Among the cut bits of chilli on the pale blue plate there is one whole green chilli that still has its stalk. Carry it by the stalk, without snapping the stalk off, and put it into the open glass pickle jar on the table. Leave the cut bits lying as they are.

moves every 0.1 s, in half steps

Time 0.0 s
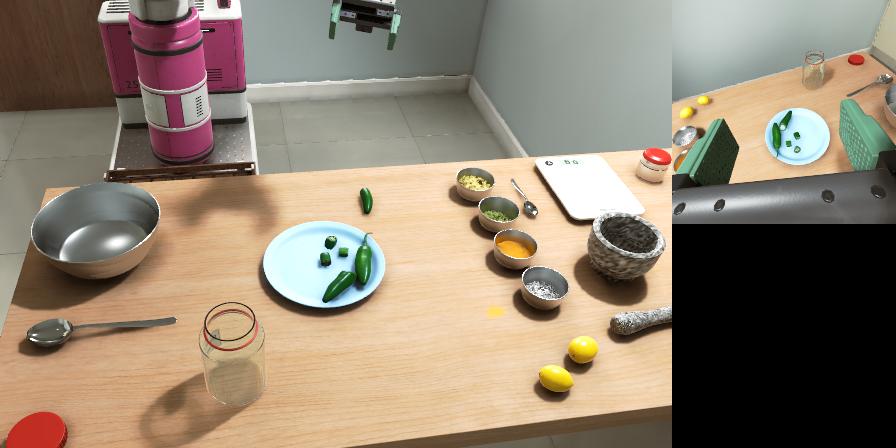C541 R516617508485526405401490513094e507612571

R497498499500500500460
R497510490502498495460
R494530474507494488460
R492560460512492479460
R487588451515492475475
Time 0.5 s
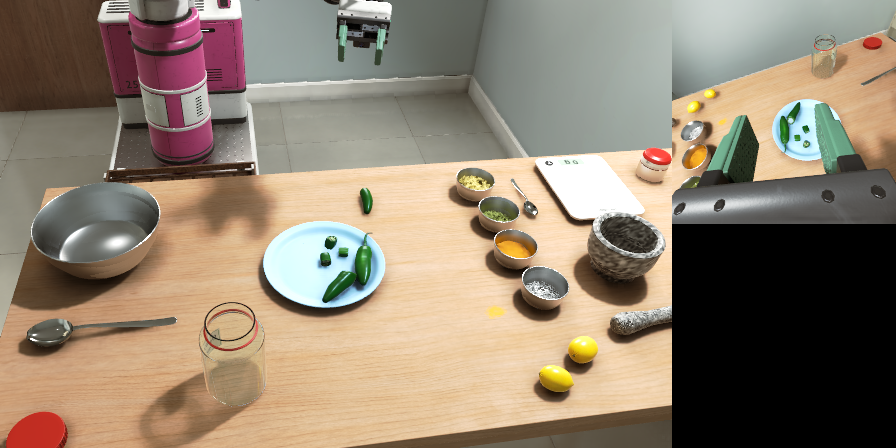C541 R515627502492533406400500508050e504616567

R489610450517492474500
R487624451518492474500
R490628456518492474500
R491628458517494476500
R494626461516496477500
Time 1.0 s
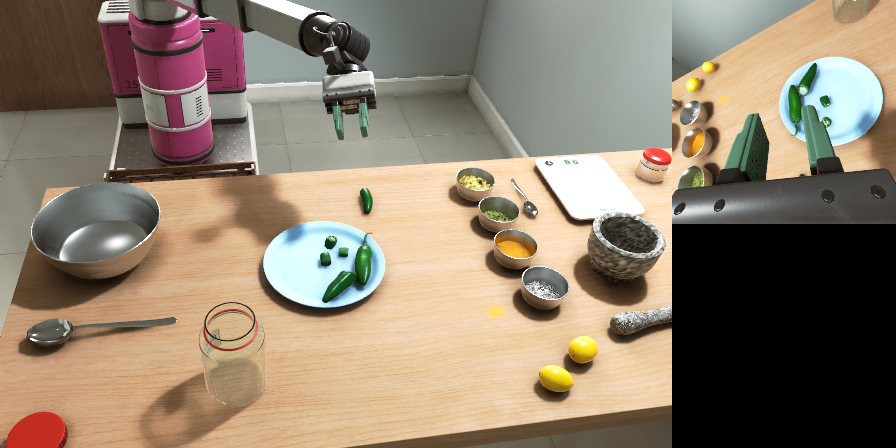C541 R513660489507548412402521504034e496639553

R499620461516498477500
R502606463515498480500
R507588468512498483500
R507568477509500487500
R505548482508500489500
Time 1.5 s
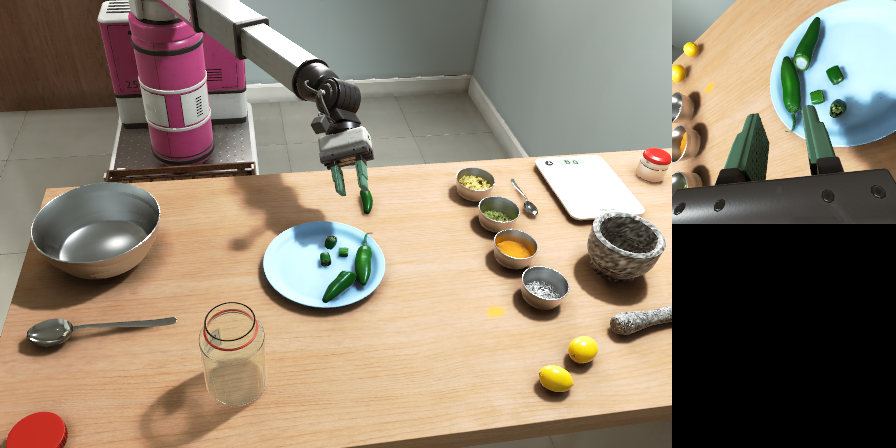C541 R515684481516555418407536506034e493659542

R501528488
R500510496
hold
hold
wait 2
R497496499
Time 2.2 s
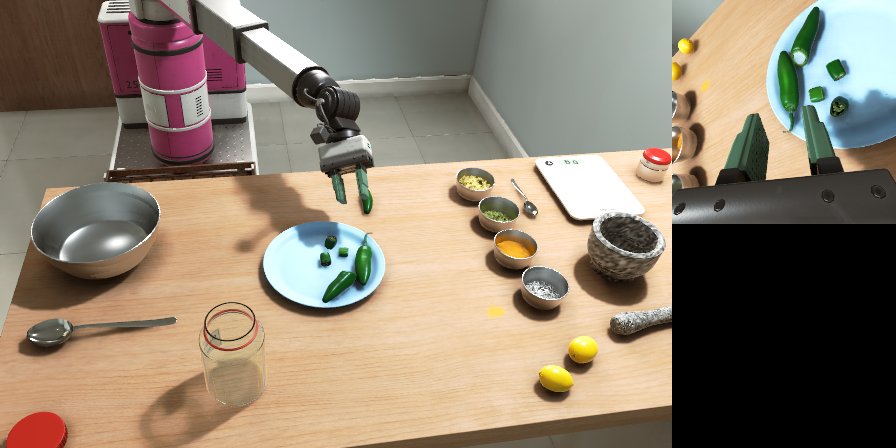C541 R515687480517556419407537506034e493662540

R497494499
hold
hold
R498500496501500497485
R501512488
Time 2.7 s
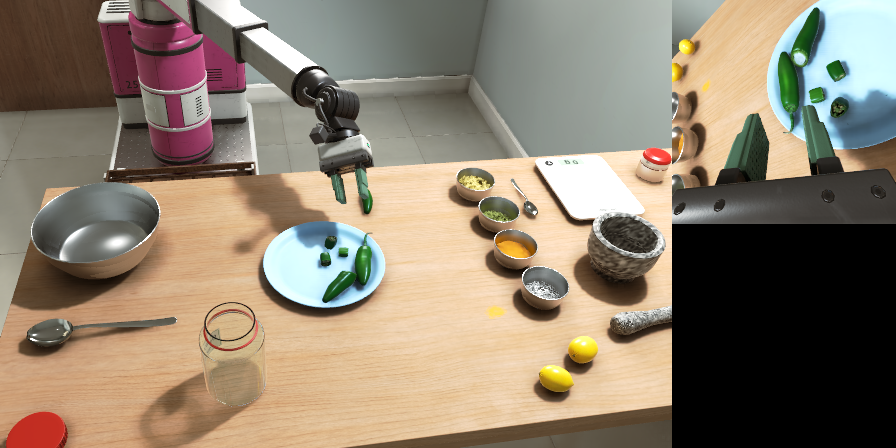C541 R515687480518556419408538506032e493661540

R506526480500500500500
R512540470
R515548466
R515550471
R514542478
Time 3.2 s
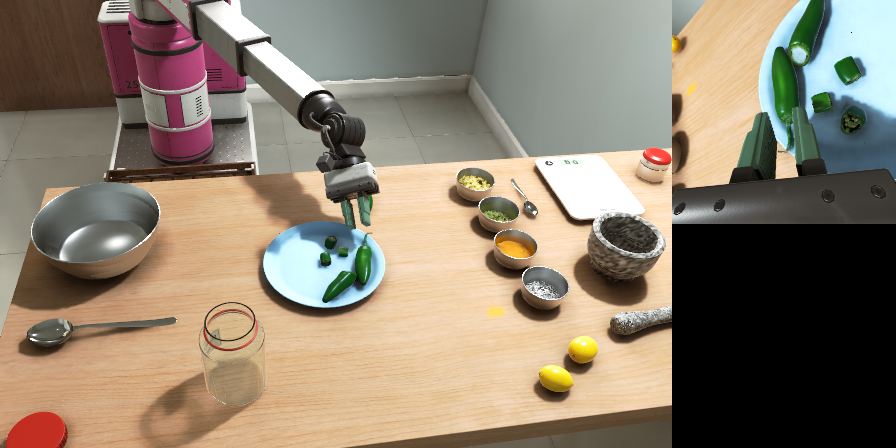C541 R519699472517556419407537506019e497671533

R511534486
R509528491
R506518495
R503508496
hold
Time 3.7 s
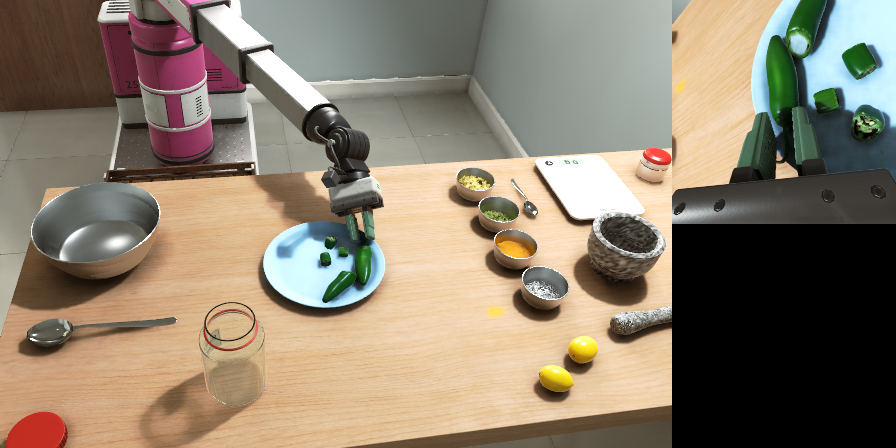C541 R521704470517556419407537506019e499677530

hold
R500498500
hold
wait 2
R497498499500500500495
hold
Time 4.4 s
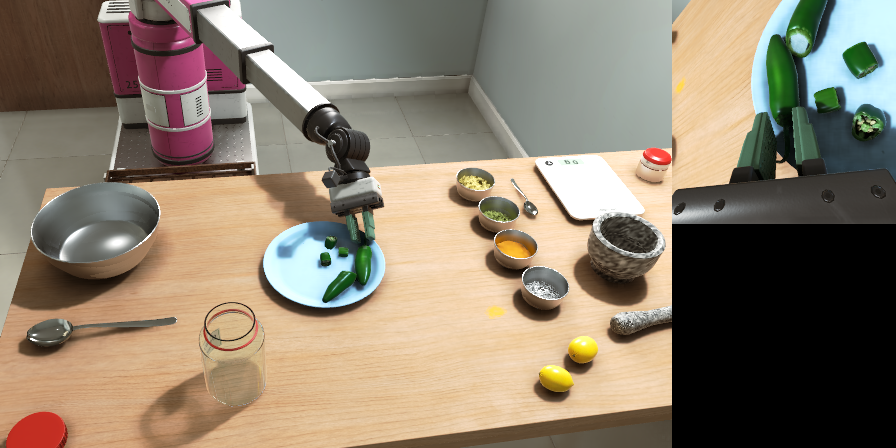C541 R521705470517556419407537506019e499678530

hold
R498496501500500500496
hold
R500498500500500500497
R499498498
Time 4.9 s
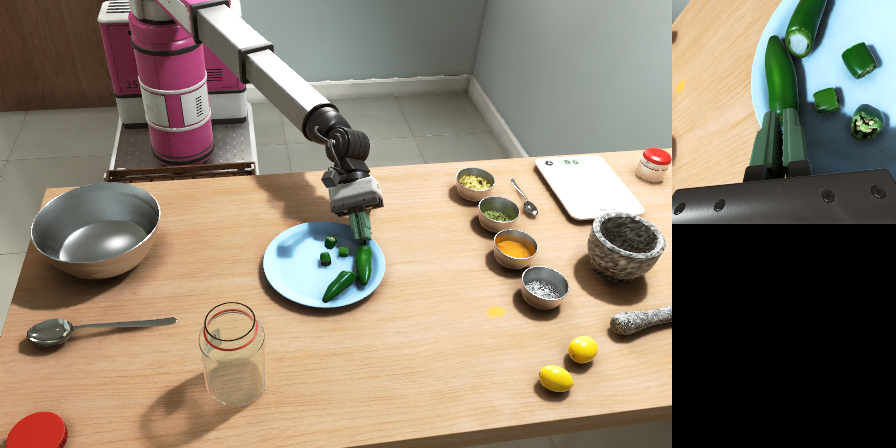C541 R521704471517556419407537506005e499677530

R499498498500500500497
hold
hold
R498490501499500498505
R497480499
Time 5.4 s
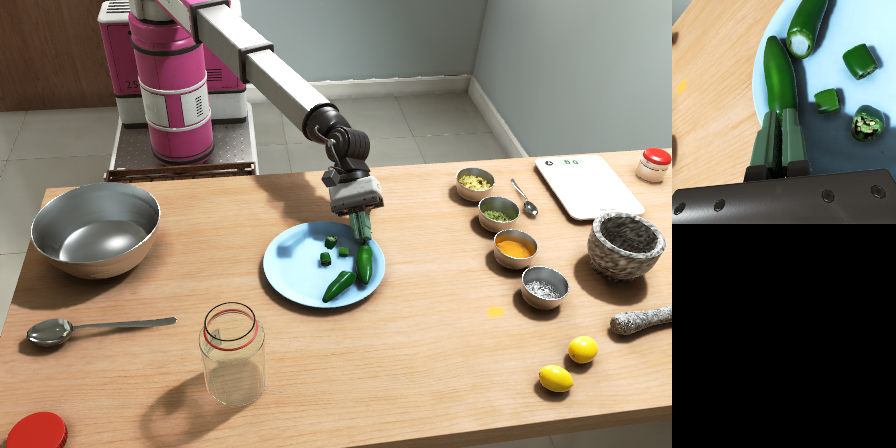C541 R521703471517556419408538506004e499677530

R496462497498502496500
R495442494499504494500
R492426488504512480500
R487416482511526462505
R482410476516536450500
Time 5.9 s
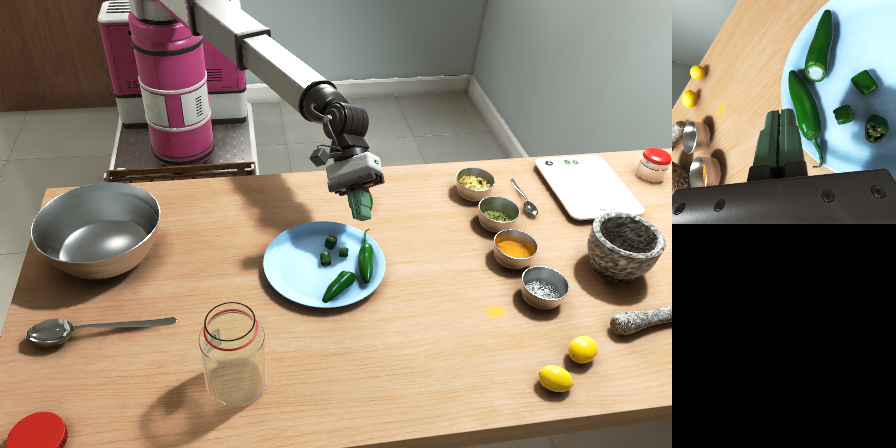C541 R519686468518557419418554520000e498663528

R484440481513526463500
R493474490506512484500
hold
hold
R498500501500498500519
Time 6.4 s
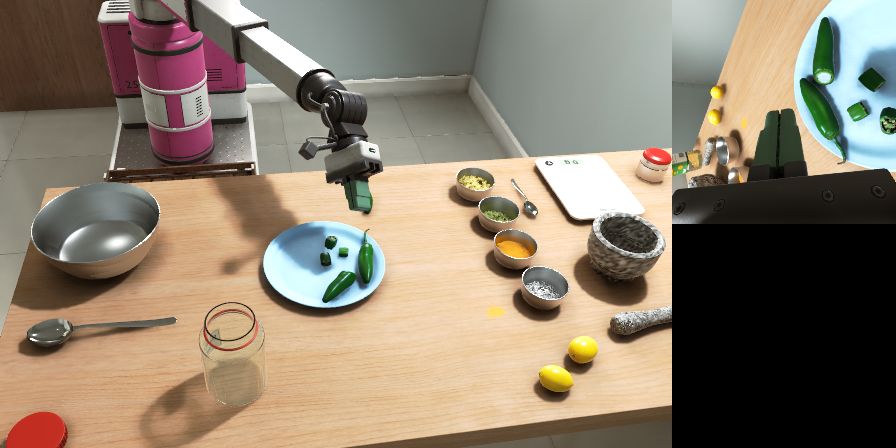C541 R518681466517558421428562530000e496655525

R502512508497492508500
R501526517493484517500
R501542526490476525500
R500552529490472529500
R501556521488472530500
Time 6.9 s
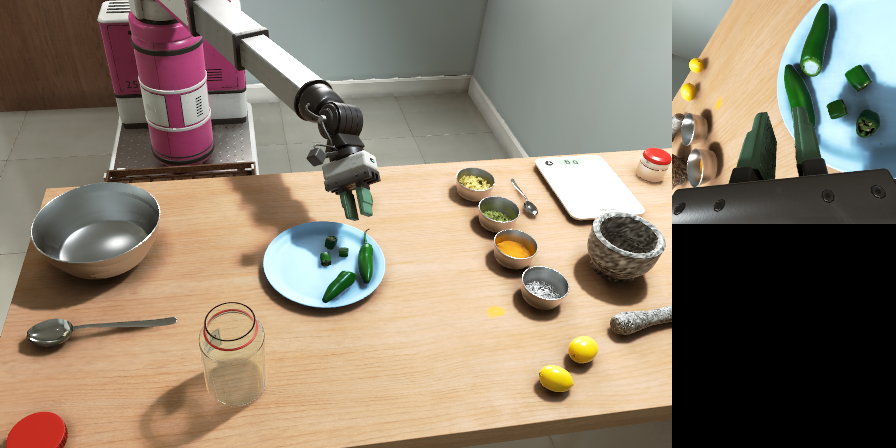C541 R519691471521556420413548511019e495664530

R503554512489474528500
R506548504493484519500
R508540498500494509500
R509532496504498503500
R509524496
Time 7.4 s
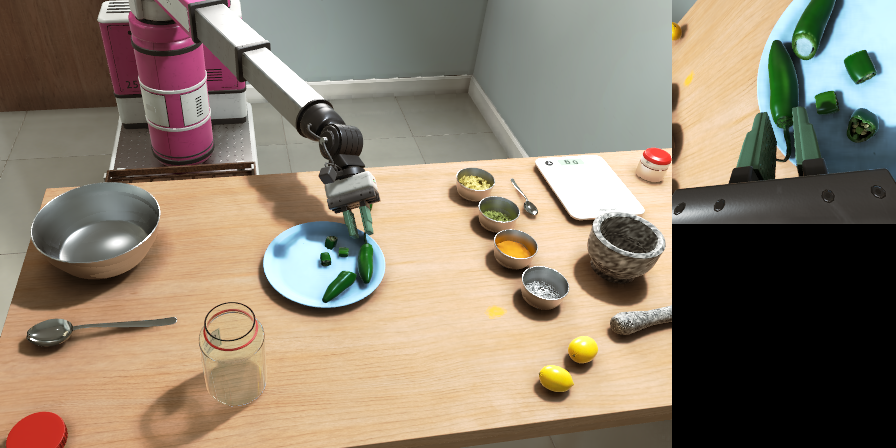C541 R521703471523556420407538500019e496676531

R505514497
R502508499
R500502500
R500500500501500502500
hold
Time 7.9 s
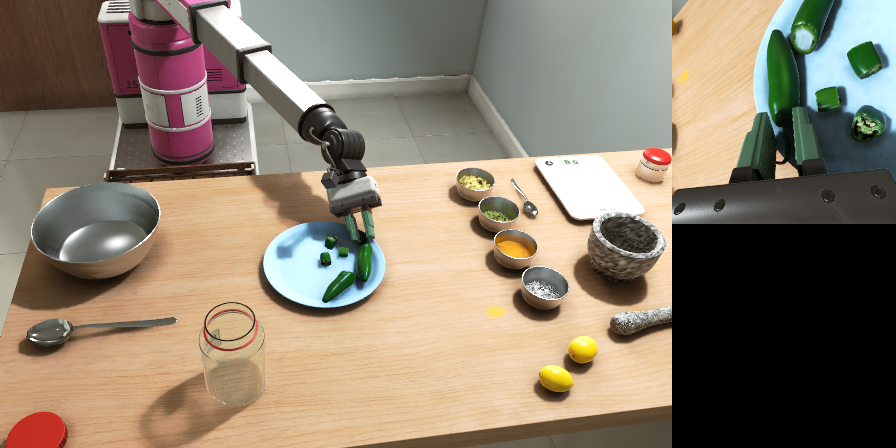C541 R521705471522556420407537500019e497678531

hold
R499498498500500500495
hold
hold
R498498501500500500496
hold
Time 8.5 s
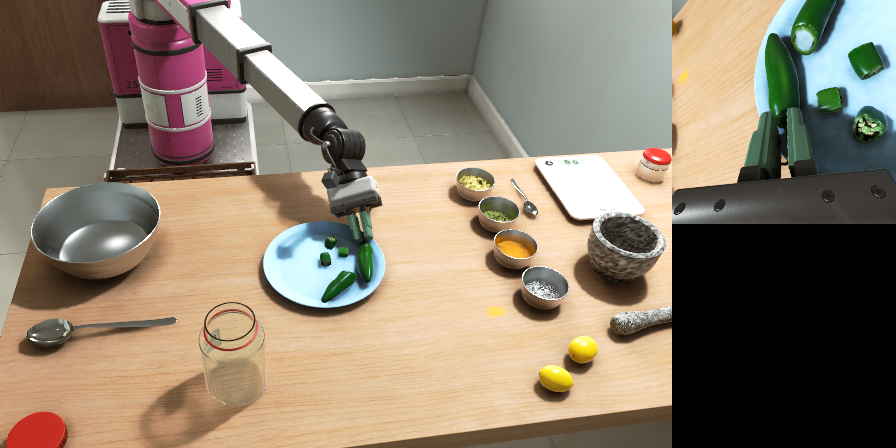C541 R521705471522556420407537500010e497678530

R498498501502500499497
hold
R499500498500500500497
hold
hold
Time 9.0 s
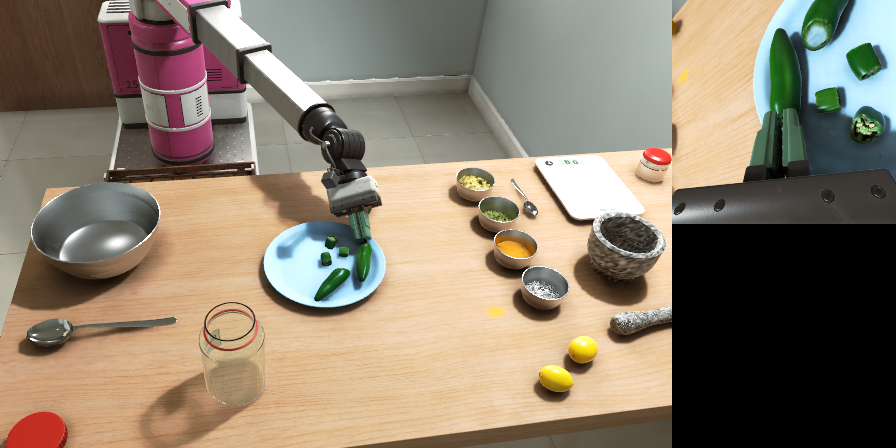C541 R521705471522556421407537500004e497678530

R499496498
R499486498499500498500
R499472498496500497505
R496450495497502495500
R493432490499508489500
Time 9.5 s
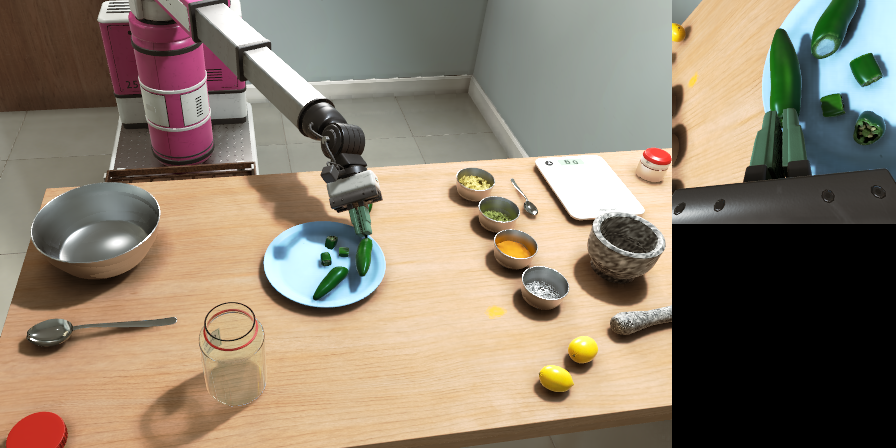C541 R521699471523555420408539500004e497673530

R488420484509520472500
R483412479518532454500
R477408471522540445500
R471410463523542447500
R467414454523542447500
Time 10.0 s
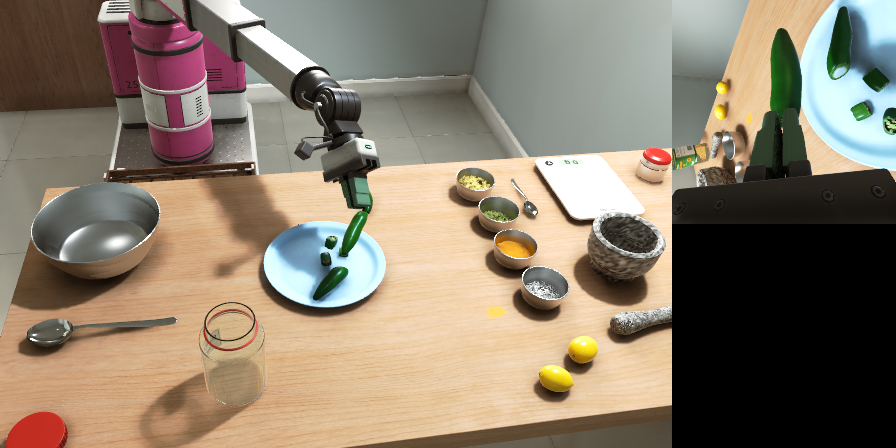C541 R517677464522559422433567532004e493652523

R463414447522542448500
R458418440522544449500
R450424433524546449500
R447430426525546450500
R442436419526546452500
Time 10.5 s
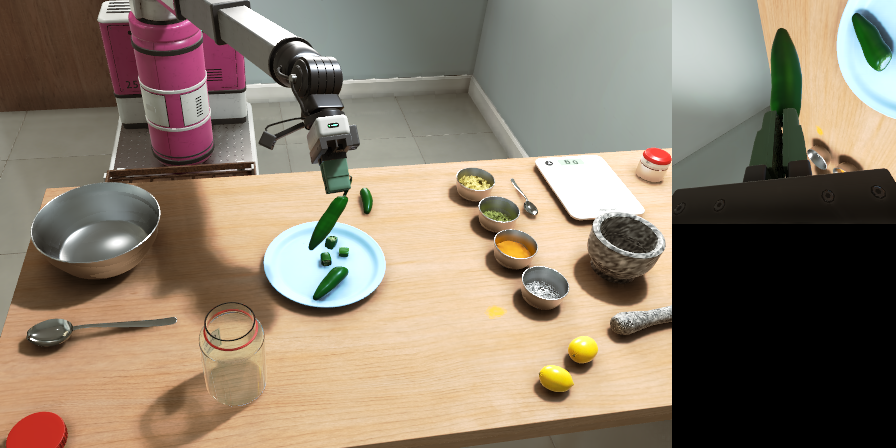C541 R506657448521566428489575565004e484630504

R440442416524546453500
R436450413525546455500
R435460409526546457500
R431466407527548458500
R433472406527548458500
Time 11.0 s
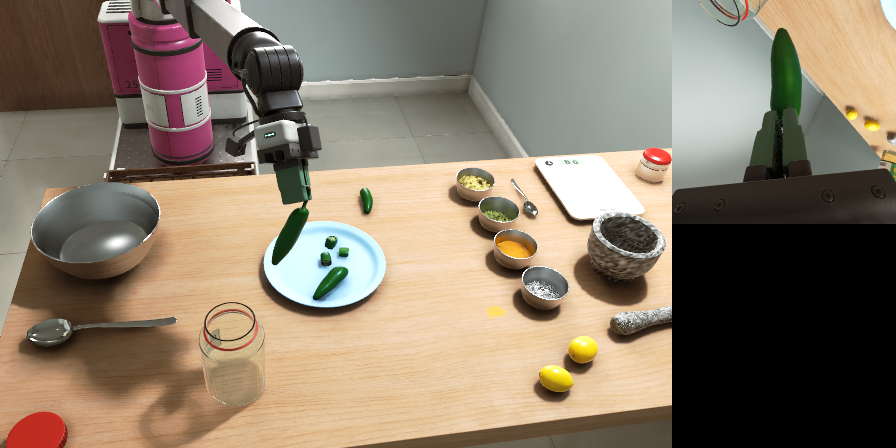C541 R490645424521575437546550574004e471615477

R433478406526546461500
R435484409525544464500
R441490417525540468500
R448496427522536472500
R456498439520532477500
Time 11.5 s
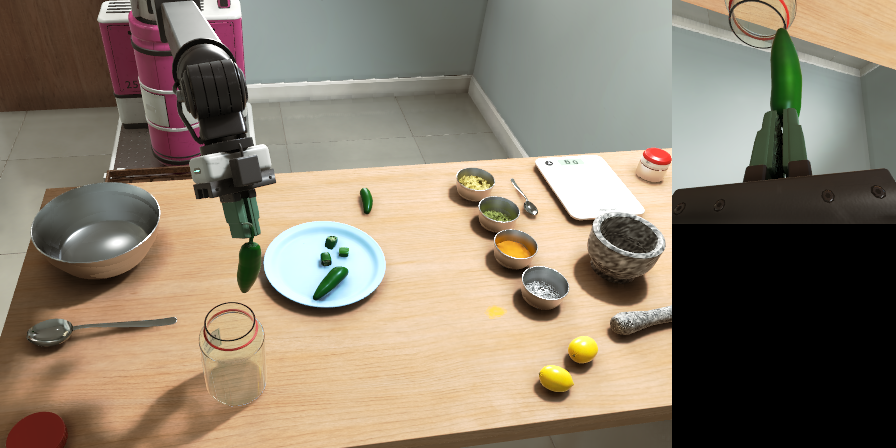C541 R475642401523582447582514556004e456608450

R464500453516526482500
R474500464511520486500
R487500482507510492500
R495498494
hold
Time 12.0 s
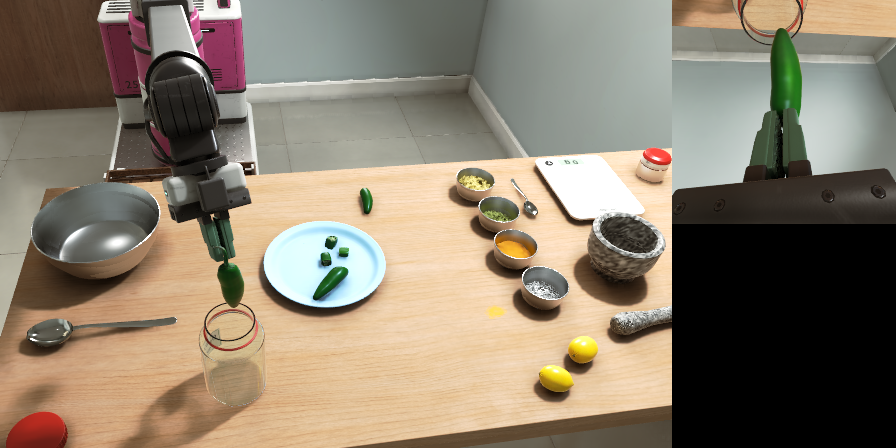C541 R469642393524584452590500544004e451607439

hold
R499514498503500501500
R498532496506500504500
R497548495509500505500
R498554496512500506500
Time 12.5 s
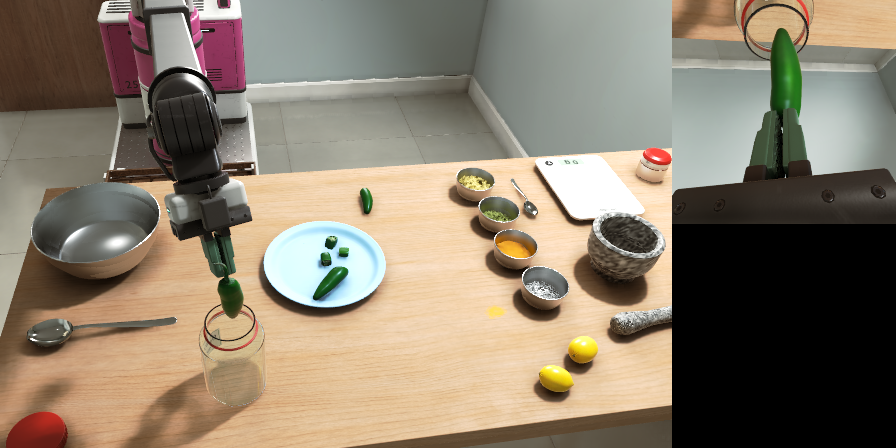C541 R469650392522587456590500544004e451612437

R497564499512500506500
R499570503512500506500
R500570504511500504500
R499564503508500503500
R498560501505500502500
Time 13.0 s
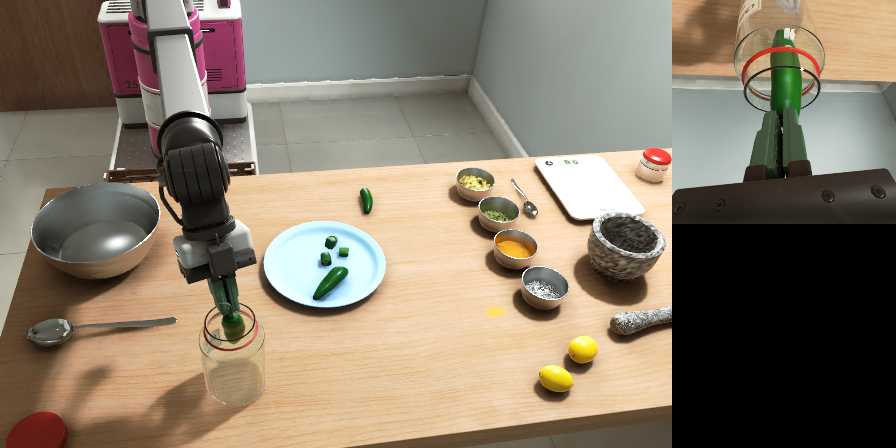C541 R469668393518592464590500544004e453627434

R500554500504500503500
R502546499503500501500
R501540497503500501500
R500534496
R502528495
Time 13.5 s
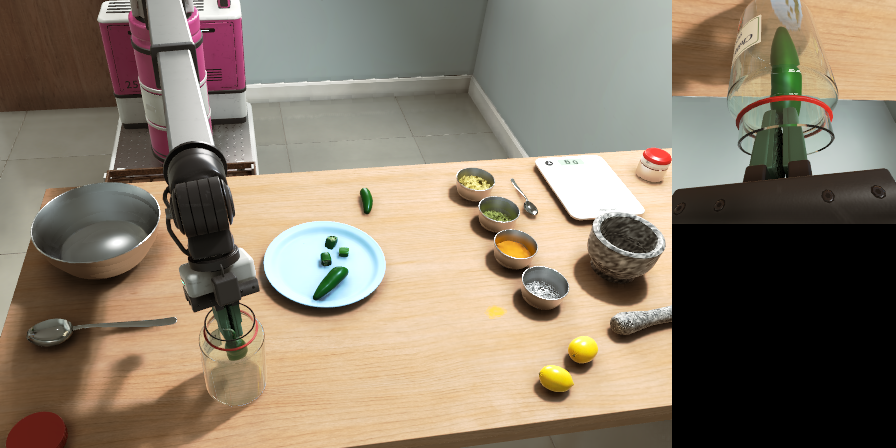C541 R469680392517593466590500544004e454638432

R503520496
R501512497503500501500
R499506498
R499500498500500500500
R500498500
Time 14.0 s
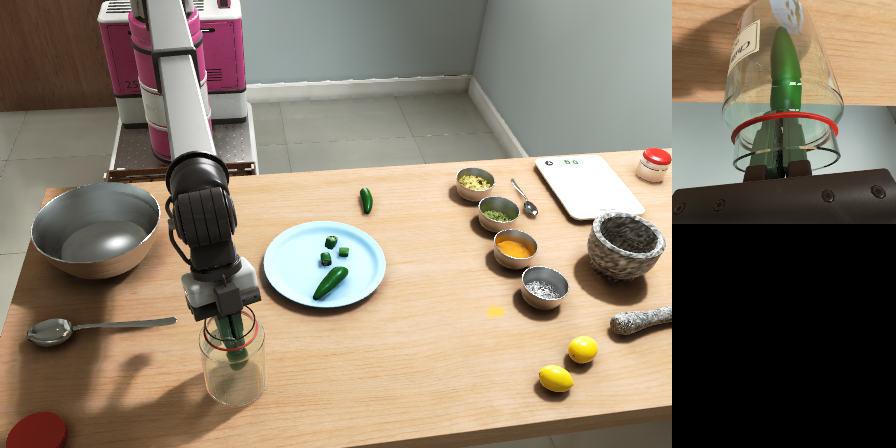C541 R470683391516593467590500544004e455641431

hold
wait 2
R498498501500500500510
R498498501500500500506
hold
hold
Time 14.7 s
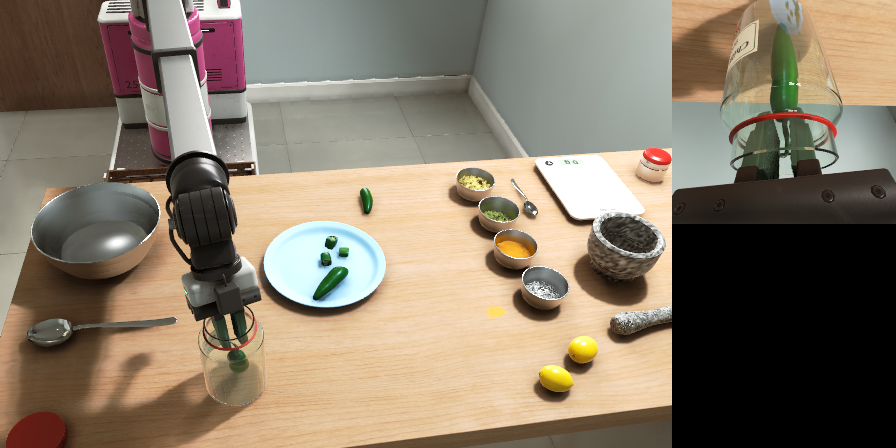C541 R470683391516593467590500544010e455641431

R499492503
R498482505
R494468512
R492454515
R489444519
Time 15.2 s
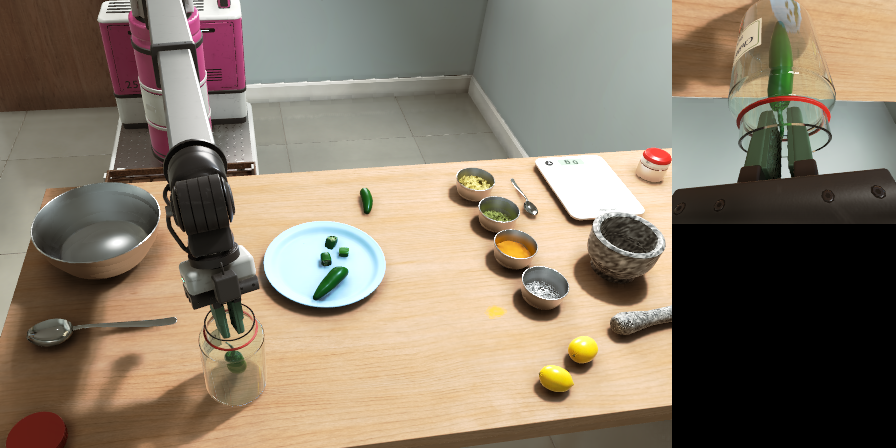C541 R469677393516593467590500544010e454636433

R490442520
R492458515
R496478506
R498492501
hold
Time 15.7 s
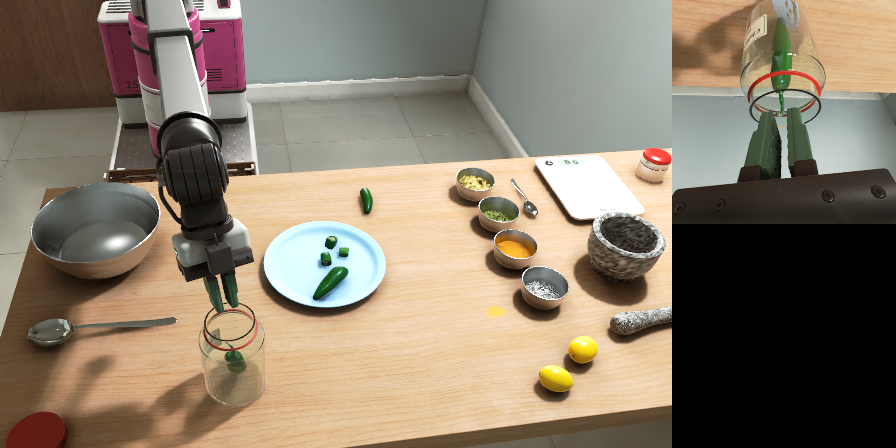C541 R467669396516593467590500544010e452628436

hold
R498482501491500495540
R497466504483500493540
R492454515477500489540
R489452523473500486540
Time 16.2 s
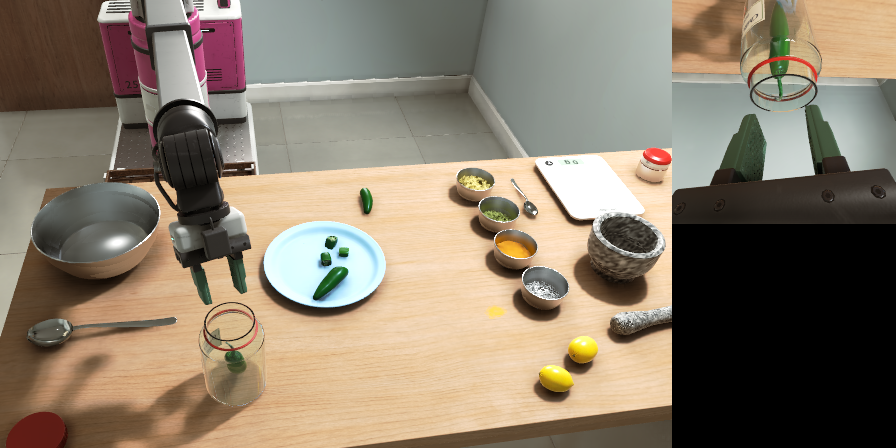C541 R467663398521588457590500544051e450625441

R484456532473500486540
R481462535475500490530
R481470538480500492500
R483476535483500493500
R490486520
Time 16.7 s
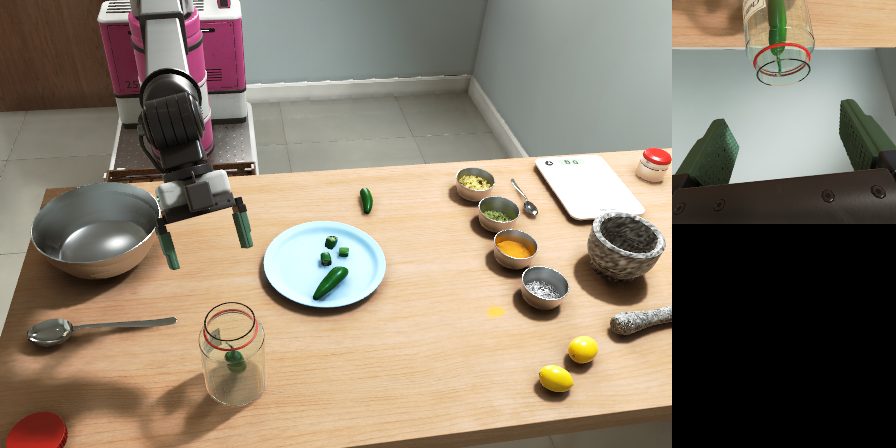C541 R462654407529575441590500544094e441623458

hold
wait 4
R500498500
hold
hold
R509500514505512487495
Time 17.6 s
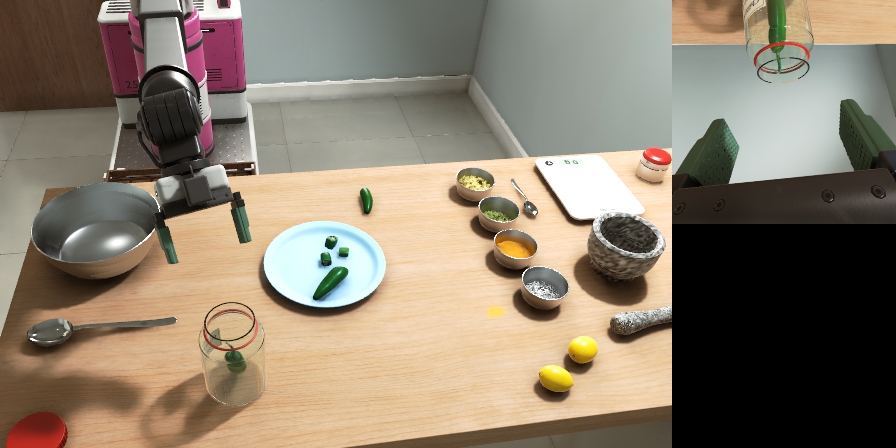C541 R462654407530574440590500544094e441623460

R519502526509524473500
R529506542517534461500
R532510549521542452500
R536516556525550446495
R539520559529552444500
